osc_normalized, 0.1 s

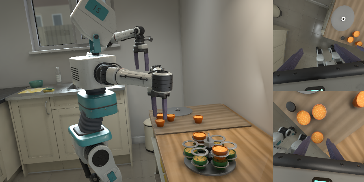R 319 -263 933, 0 -1 -100, 24 -97 1, 64. L 428 104 1165, 0 0 -100, 0 -100 0, 128. Base. Camera -367 -1338 1373, 44 87 -22, 88 -47 -8

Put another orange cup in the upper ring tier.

[0.000, 0.006, -0.004, 0.001, 0.001, -0.005, 0.00, 0.000, 0.000, 0.000, 0.000, 0.000, 0.000, -1.00, 0.000, 0.000, 0.000]
